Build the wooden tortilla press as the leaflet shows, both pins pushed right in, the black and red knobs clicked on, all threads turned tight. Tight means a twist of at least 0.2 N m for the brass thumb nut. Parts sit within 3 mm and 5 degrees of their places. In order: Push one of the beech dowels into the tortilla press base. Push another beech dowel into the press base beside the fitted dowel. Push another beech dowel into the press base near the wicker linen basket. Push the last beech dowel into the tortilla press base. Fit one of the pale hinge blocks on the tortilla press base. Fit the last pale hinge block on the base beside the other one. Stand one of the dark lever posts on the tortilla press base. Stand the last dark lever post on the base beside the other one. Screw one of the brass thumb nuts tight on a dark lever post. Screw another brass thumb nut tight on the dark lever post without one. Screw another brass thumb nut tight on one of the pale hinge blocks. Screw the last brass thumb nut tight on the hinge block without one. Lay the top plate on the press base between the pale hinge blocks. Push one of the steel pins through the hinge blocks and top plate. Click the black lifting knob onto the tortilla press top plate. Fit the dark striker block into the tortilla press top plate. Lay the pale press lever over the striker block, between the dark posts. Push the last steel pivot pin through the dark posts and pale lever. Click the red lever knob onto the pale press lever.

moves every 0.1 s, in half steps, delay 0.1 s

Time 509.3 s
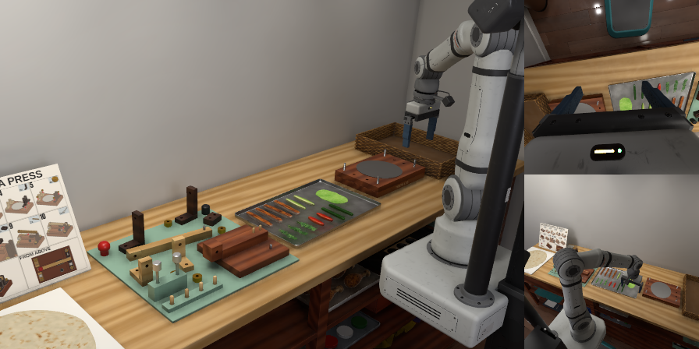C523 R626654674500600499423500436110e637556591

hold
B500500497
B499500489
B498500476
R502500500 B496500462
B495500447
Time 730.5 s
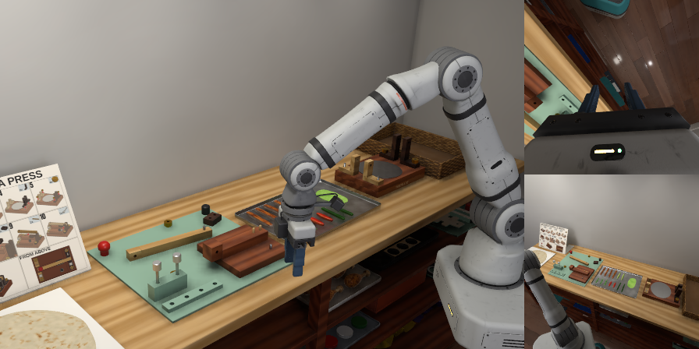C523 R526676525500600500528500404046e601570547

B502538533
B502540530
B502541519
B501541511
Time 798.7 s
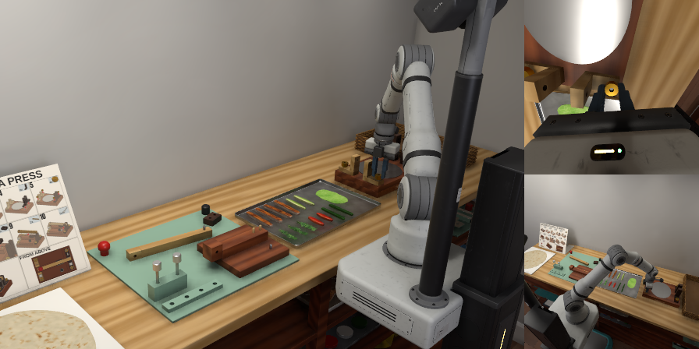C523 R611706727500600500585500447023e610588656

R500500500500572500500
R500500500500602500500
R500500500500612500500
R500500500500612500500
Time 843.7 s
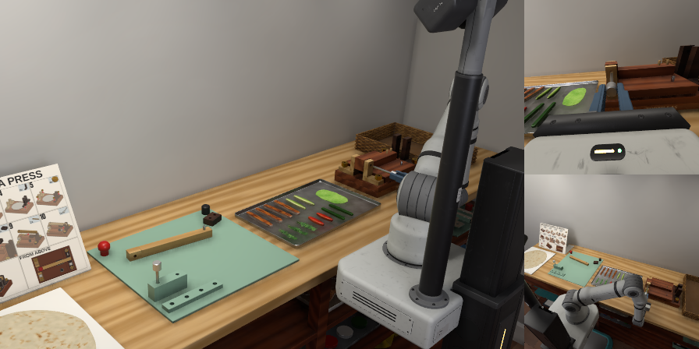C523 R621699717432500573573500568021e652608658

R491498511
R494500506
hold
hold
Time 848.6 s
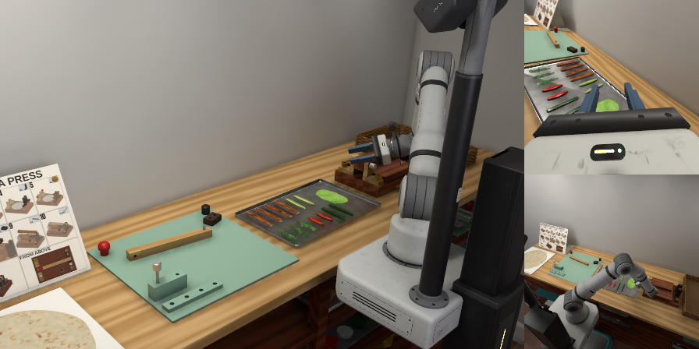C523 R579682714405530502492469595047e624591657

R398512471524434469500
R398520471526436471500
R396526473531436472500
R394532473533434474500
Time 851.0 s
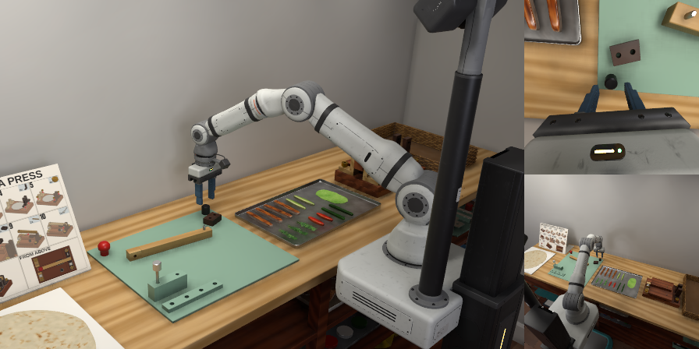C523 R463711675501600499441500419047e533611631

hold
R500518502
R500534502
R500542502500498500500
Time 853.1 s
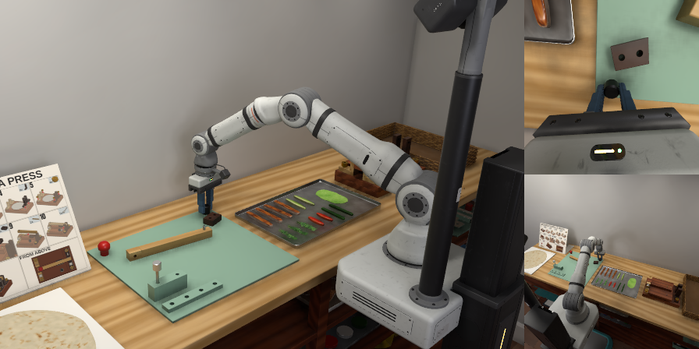C523 R463720676500600499441499419027e531616632

R504458500
R518438507
R537430516
R568438531
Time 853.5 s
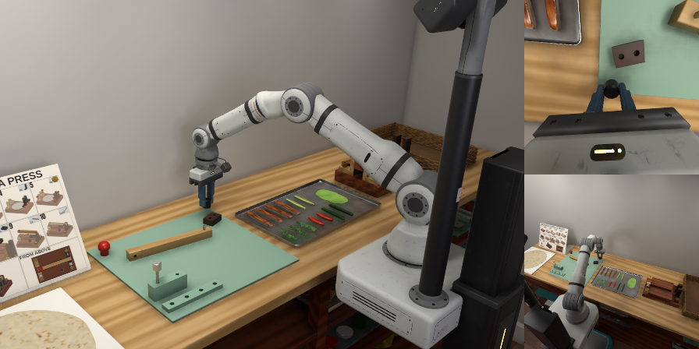C523 R464712676500600499441499419027e533611632

R592452541
R605462549
R607466550
R609466550
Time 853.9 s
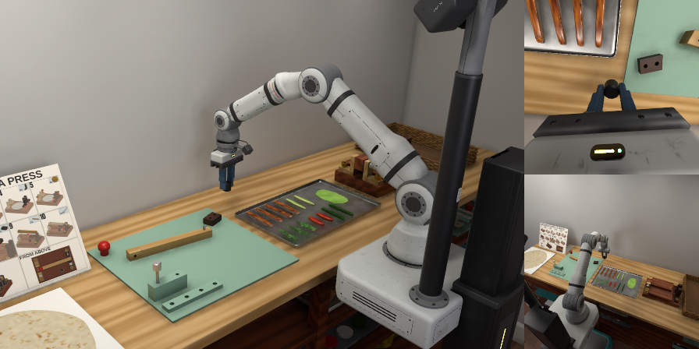C523 R482701685500600499441499419027e545597634

R611466550
R611466550
R609468550
R609468550
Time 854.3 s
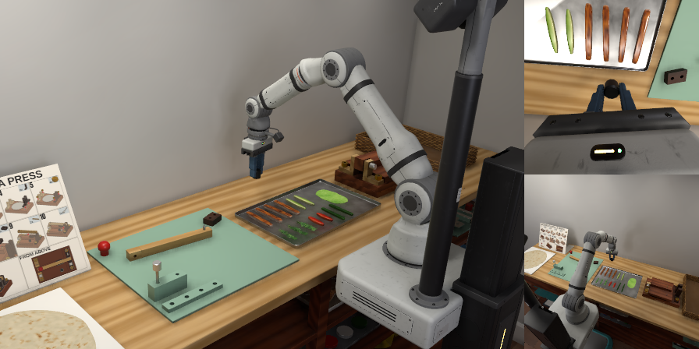C523 R506694696500600499441499419027e560588637

R609466550
R609466550
R609466550
R609470550
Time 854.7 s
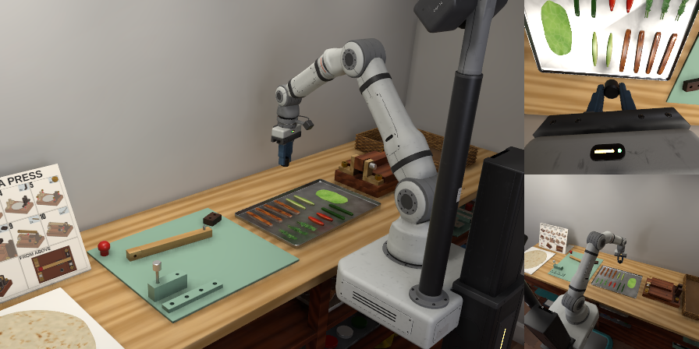C523 R530687707500600499442499419027e573582639

R609472550
R611484550
R611496552
R613504552
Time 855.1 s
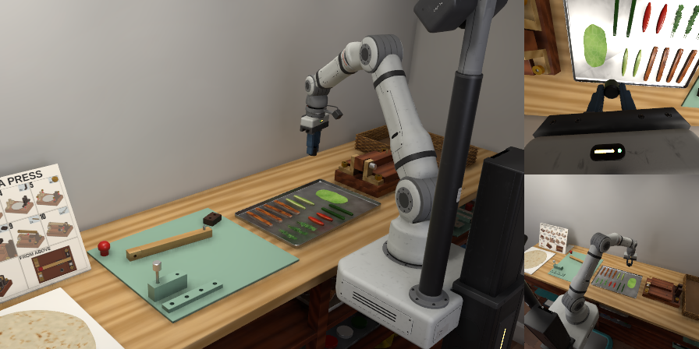C523 R553681718500600499441499419027e584579642

R613508552
R613510552
R613510552
R613510552
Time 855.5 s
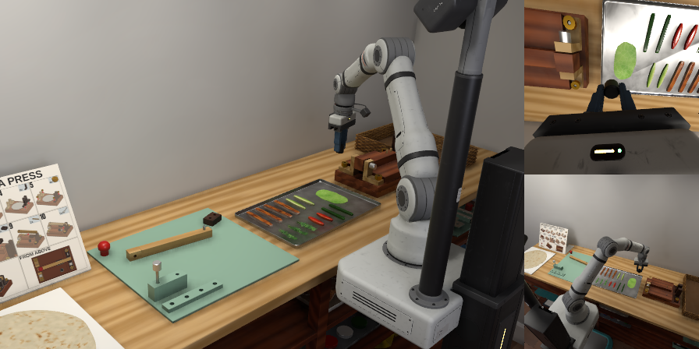C523 R578683730500600499441499419027e595582649

R613510552
R611512550
R611510550
R613510552
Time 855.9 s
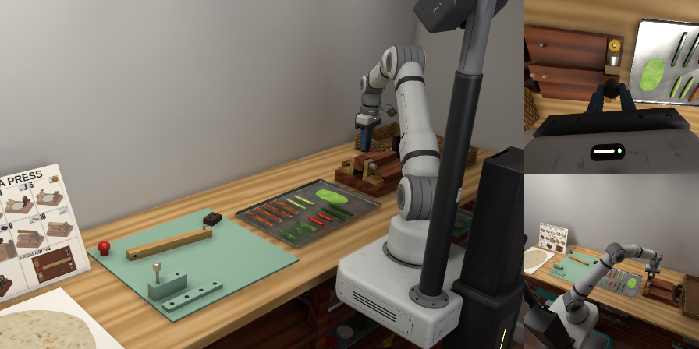C523 R602685741500600499441499419027e606589657

R613510552
R609514550
R601518547
R578530536
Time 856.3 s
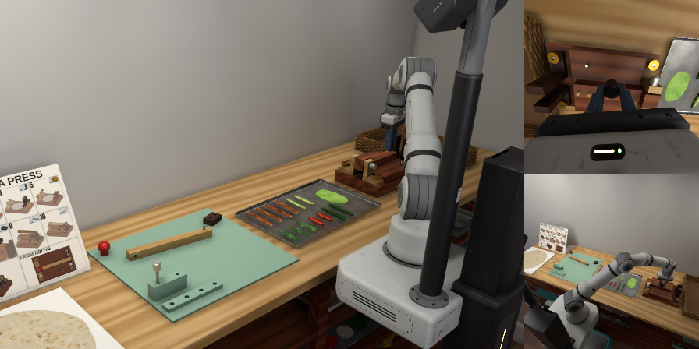C523 R626688752500600498442498419027e617600665

R549542523
R523540511
R506532502
R500520500
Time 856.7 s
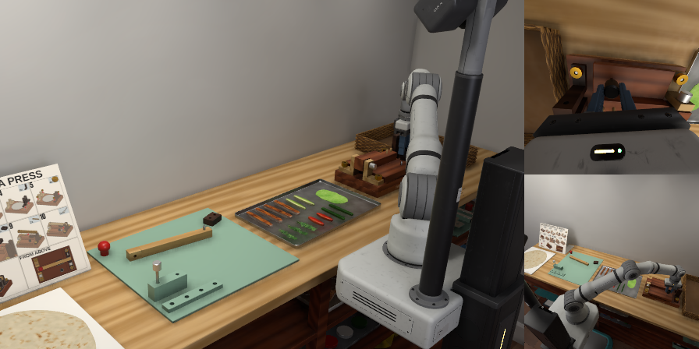C523 R638696758500600499442499419027e624611671

R498512498
hold
R500500500
hold
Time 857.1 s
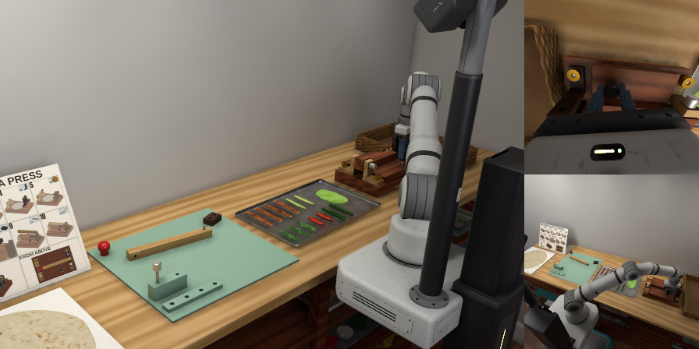C523 R638699758500600499441499419027e624612671

hold
R500504500
R498508498502502502500
R498512500
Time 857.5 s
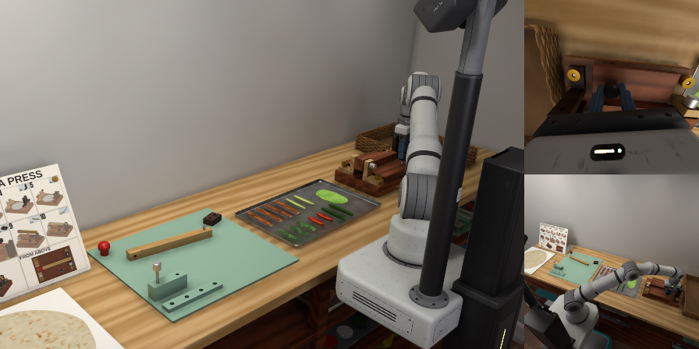C523 R638699758500600499441499419027e624612671

R498514500
R500516500
R500512500
hold
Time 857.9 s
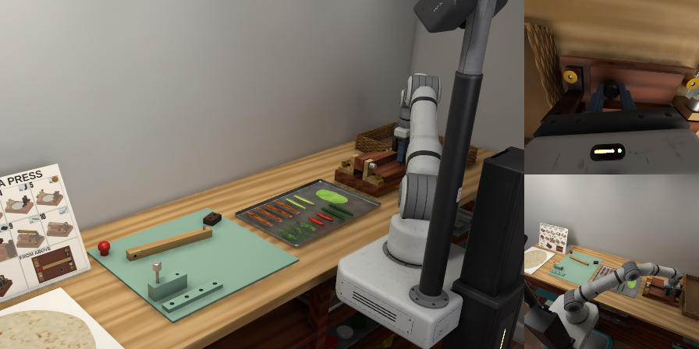C523 R638702758499600500441499419027e624613671

R502502500
hold
hold
R502502500
R502506500500500500511
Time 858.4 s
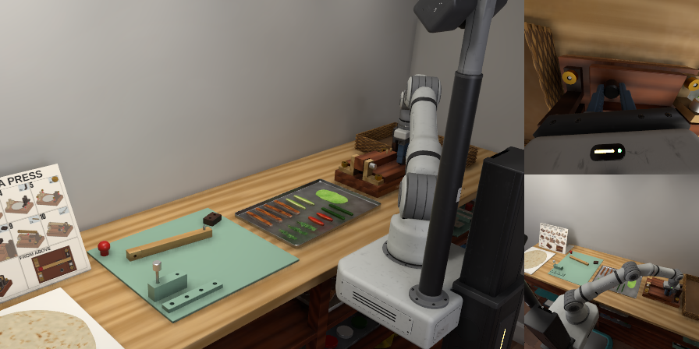C523 R638703758499600500441499419027e624613672

hold
R500502500
hold
R498496498
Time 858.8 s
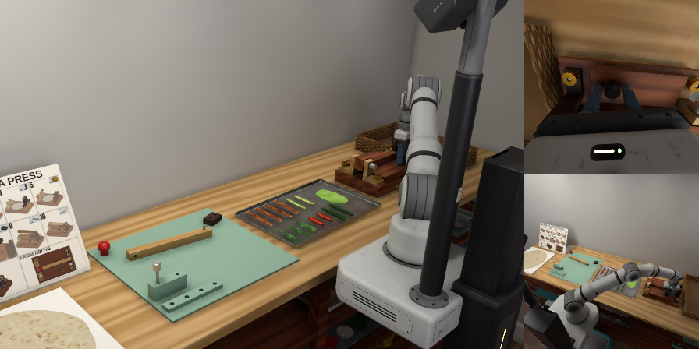C523 R638704758499600500441499419038e624614672

R500482500
R500468500
R502470498
R502480498
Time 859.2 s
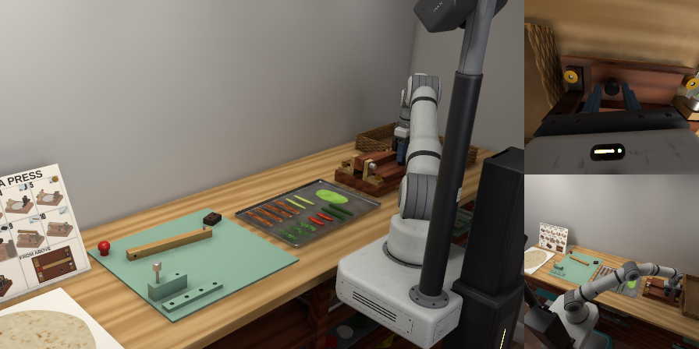C523 R638700758499600500441499419038e624612671

hold
R500496500
R500498500500500498462
hold
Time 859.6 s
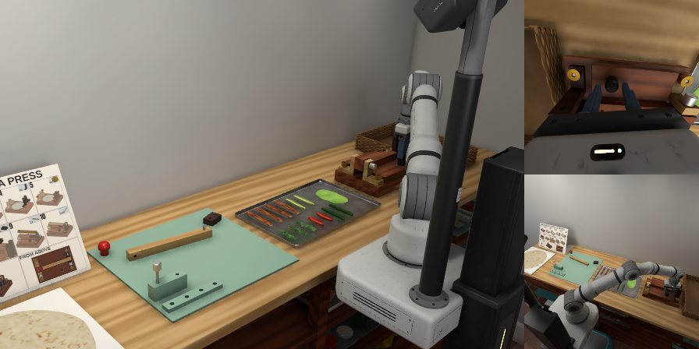C523 R638698758499600500441499419038e624611670

hold
hold
R500500500
hold
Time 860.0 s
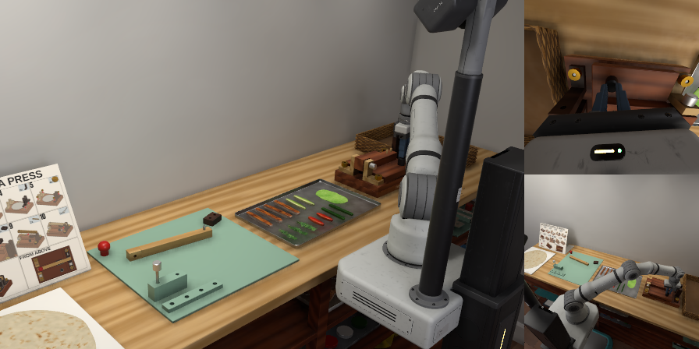C523 R638698758500600500441500419010e624611670

hold
hold
R500502500
R500512500
R500524500
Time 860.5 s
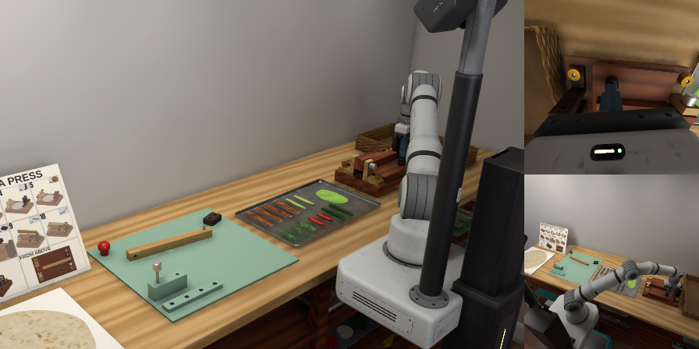C523 R638698758500600500441500419000e624611671

R500530500
R500536500
R500538500
R500536500
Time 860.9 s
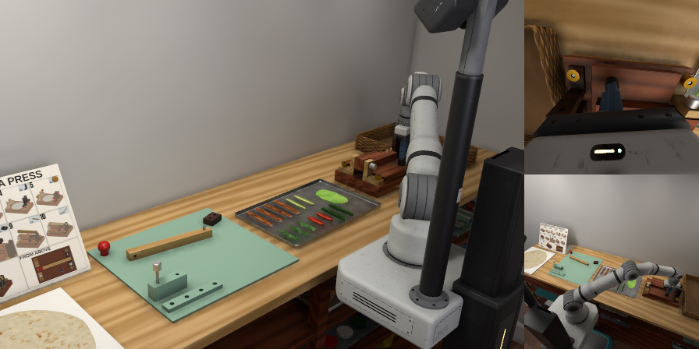C523 R638699758500600501441501419000e624612671

R500520500
R500506500
R500504500
hold
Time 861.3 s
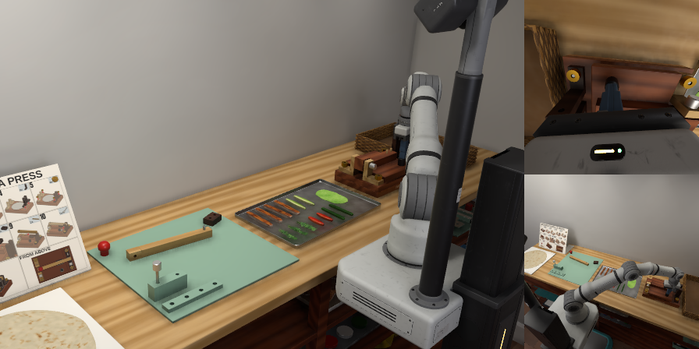C523 R638700758500600500441500419000e624612671

hold
R500484500
R496462498500500502540
R483444489500504502540
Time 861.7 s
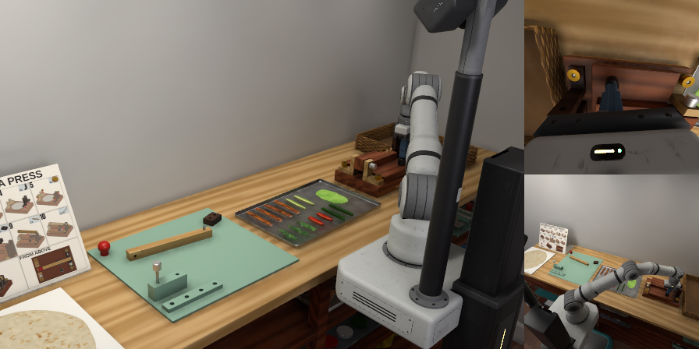C523 R638697758500600499441499419000e624611671

R465442478500508500540
R436462463500514498540
R409486451500522500540
R397500441500526500538
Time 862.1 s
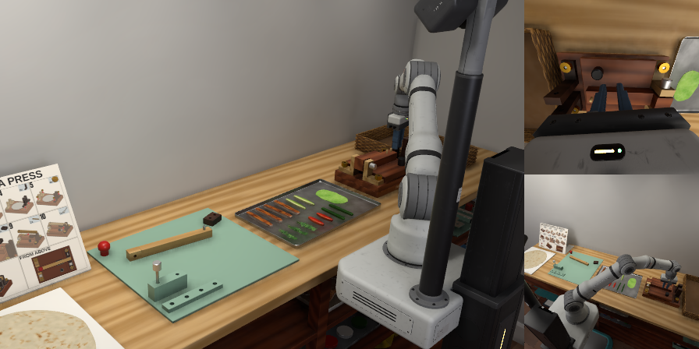C523 R628688752500600500434500425023e619601665

R395504439500526500500
R393506440498526500500
R393506440498526502500
R393506440500526502500
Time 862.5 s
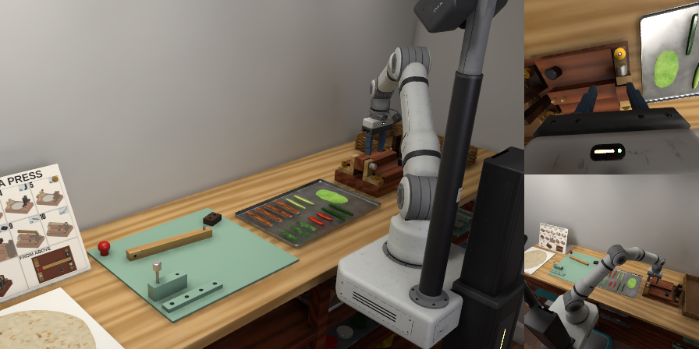C523 R605689739500600500421500439056e608589657

R393506438500526500500
R393506438498526500500
R393506440498526500500
R395506439500526502500
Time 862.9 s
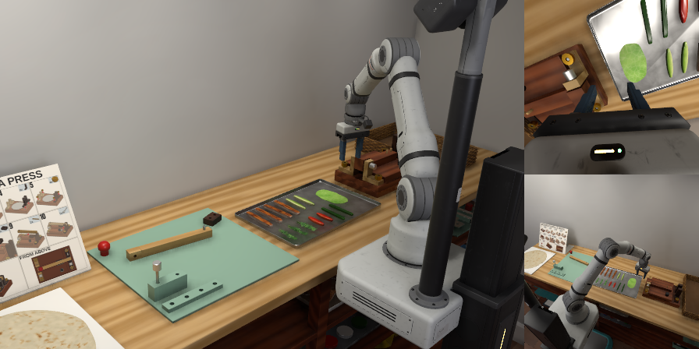C523 R581690725500600500410500456056e597582649

R393506440500526502500
R393506440498526500500
R393510440498526500500
R395514439500526502500
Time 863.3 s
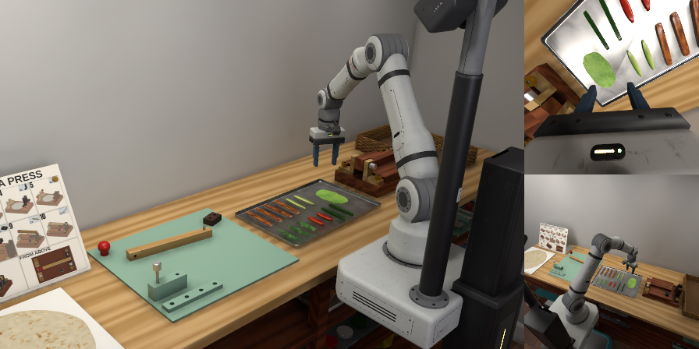C523 R558692712500600499403500474056e587579642

R395520439500526502500
R395522439500526502500
R395526439498526500500
R395524439500526500500
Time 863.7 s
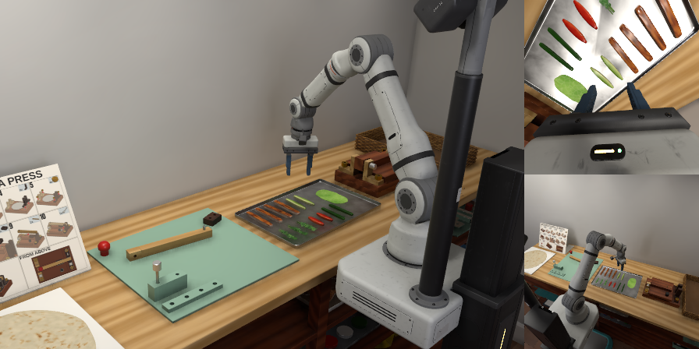C523 R535696698500600500400500494056e576579637

R395524439500524502500
R397524439500524502500
R397524441500526500500
R395524441498526500500
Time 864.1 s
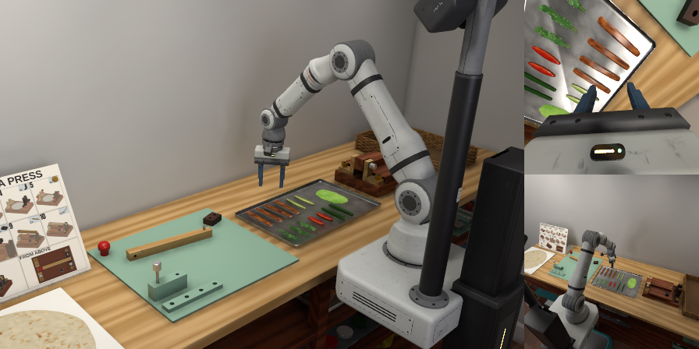C523 R513702685500600500401500513056e563583633

R395524439498526502500
R395524439500526502500
R397524439500526502500
R399524441500524502500
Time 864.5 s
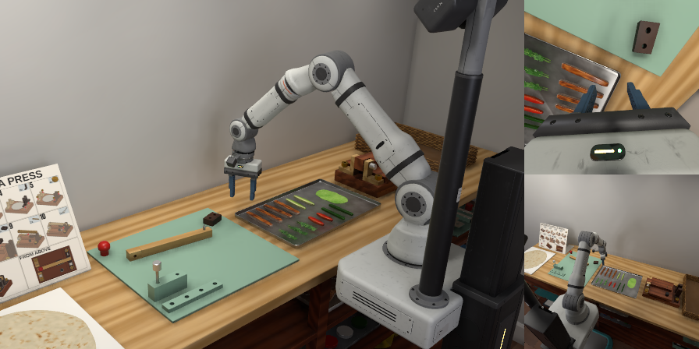C523 R490707672501600500405501532056e549590629

R405524447500524500500
R426520458500518500500
R452518472500512502500
R479510487
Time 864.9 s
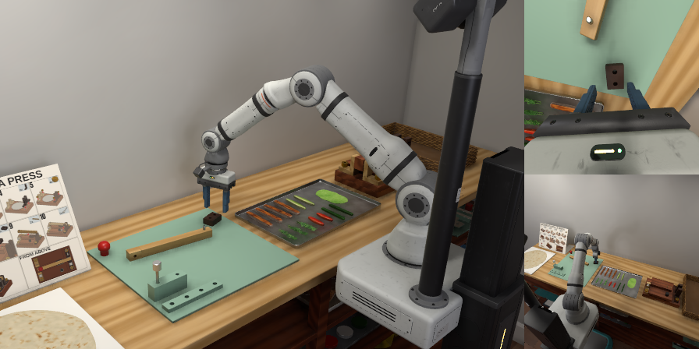C523 R472712662501600500411501546056e538598624

R494506496
hold
hold
hold
hold
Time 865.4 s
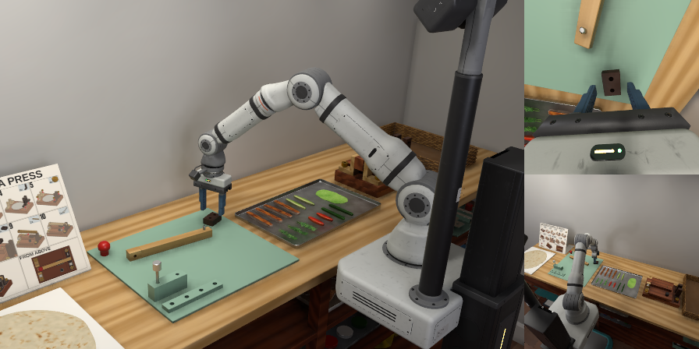C523 R470713661500600500412500548056e536600624

R502516500
R500532502
R500538502
R500534502
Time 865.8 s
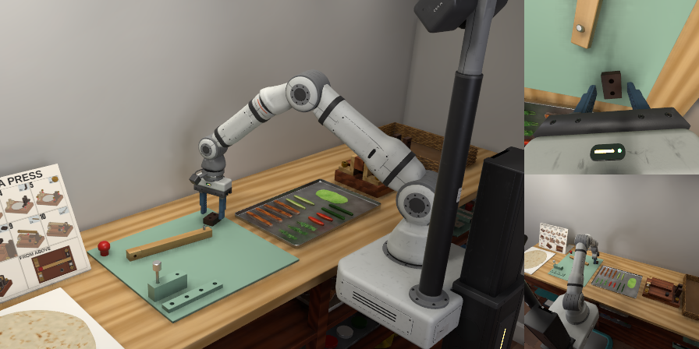C523 R470718661500600500412500548056e535602624

R502520500
hold
hold
R500498500500500500460
R500500500500500500460
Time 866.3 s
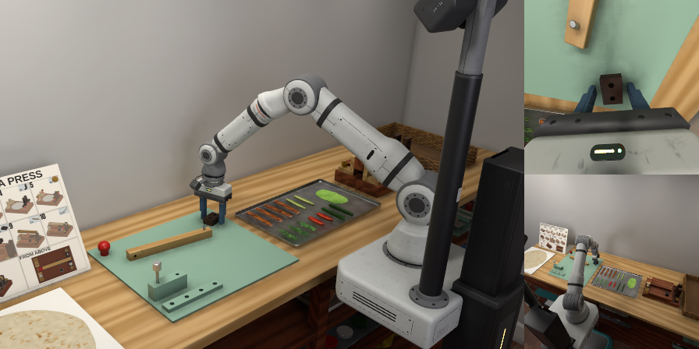C523 R470721661500600500412500548056e533605625

R500500500500500500460
hold
R500498500500500500460
R500498500500500500462
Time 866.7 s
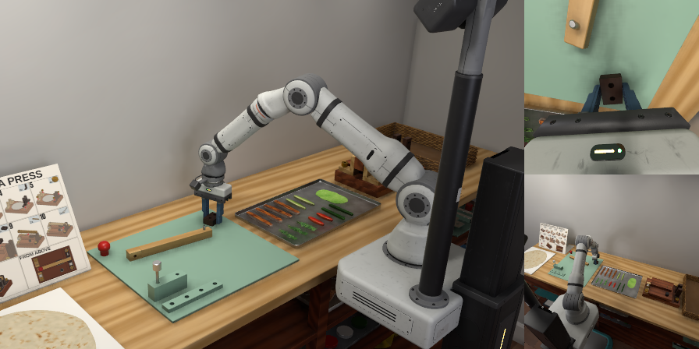C523 R470721661500600500412500548036e533605625

hold
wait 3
R502488500
R508474504
R529460519500502500500
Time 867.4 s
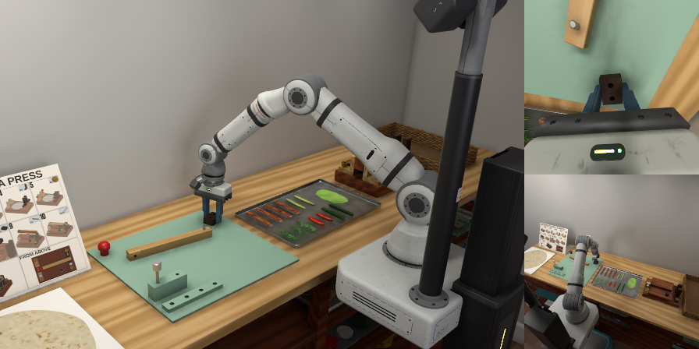C523 R470721661500600500412500547035e534604625

R552452535
R577452552498504498500
R593456563500506498500
R600458567500506500500
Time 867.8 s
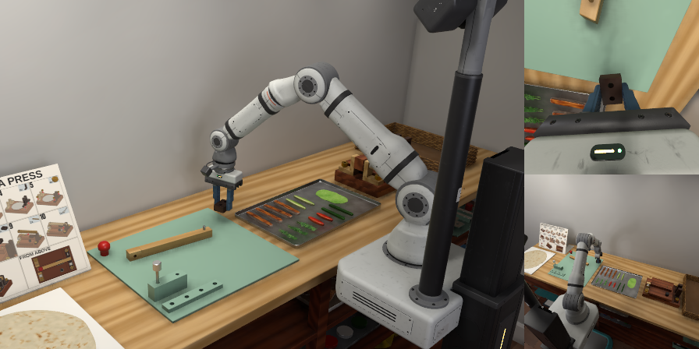C523 R480711668500600499413500549035e542596627

R600458567500506500500
R600460567500506498500
R600460567500506498500
R600460567500506500500
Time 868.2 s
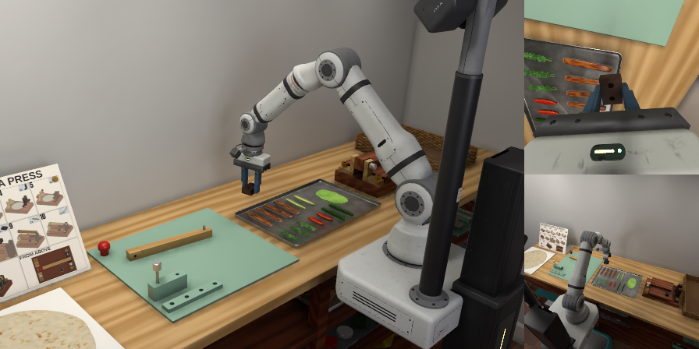C523 R502702683500600499415500553035e556587633

R600460567500506500500
R600458567502506498500
R598458567502506498500
R600460567500506500500
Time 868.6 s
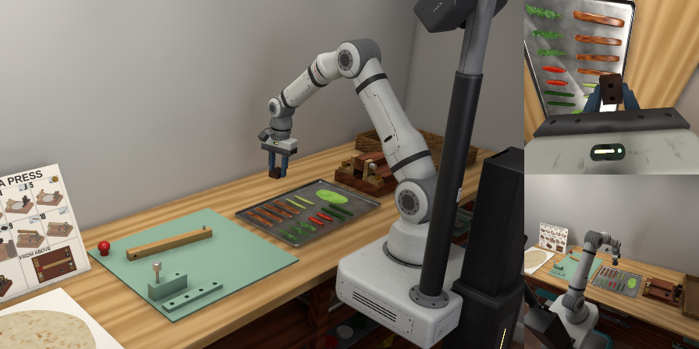C523 R523693698500600499418500557035e569581636

R600460567500506500500
R600466569500506498500
R600474569500504498500
R602486569500506500500
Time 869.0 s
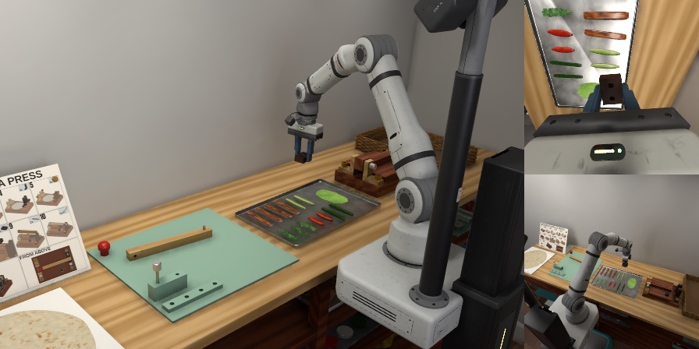C523 R545685712500600499420500561035e580580641

R604496569500506500500
R604502571502506498500
R604502571502506498500
R604504571500506500500
